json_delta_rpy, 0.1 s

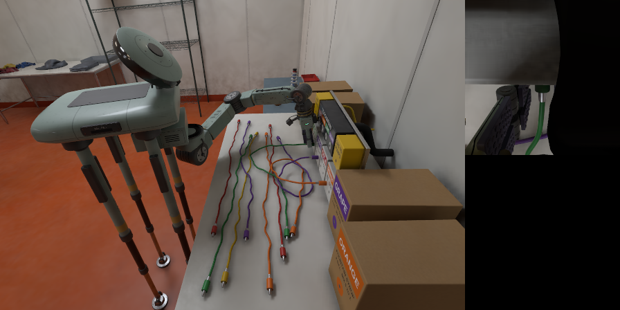R 775 -10 69, 21 -5 -98, -27 -96 -1, 28. Base. Camera 302 -917 682, 9 82 -56, 98 -16 -8

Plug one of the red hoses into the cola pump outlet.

{"arm": {"position": {"x": -8.5, "y": -3.3, "z": 8.9}, "rotation": {"roll": 0.0, "pitch": 0.0, "yaw": -1.7}}}
